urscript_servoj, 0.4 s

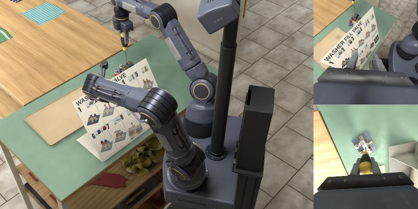R joints 7 38 -37 54 6 82 91, 517 -500 249, 0 0 -100, -80 60 0, 29. L joints -21 13 2 102 24 59 -80, 394 -7 340, -1 -67 -74, -100 1 0, 46. Torso joints 584. Base. Camera -93 1092 1383, 20 -70 -68, -97 -25 -2
servoj([0.1251, 0.6604, -0.6511, 0.9453, 0.1009, 1.4265, 1.5903]) # right
rq_move(188) # right
servoj([-0.3584, 0.2294, 0.0277, 1.7799, 0.4143, 1.0259, -1.3909]) # left
rq_move(148) # left
set_torso([0.584])
set_base([0.000, 0.000, 0.0000])

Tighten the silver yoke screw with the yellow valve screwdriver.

servoj([0.0540, 0.7015, -0.8253, 0.9530, 0.2247, 1.4198, 2.4271]) # right
rq_move(255) # right
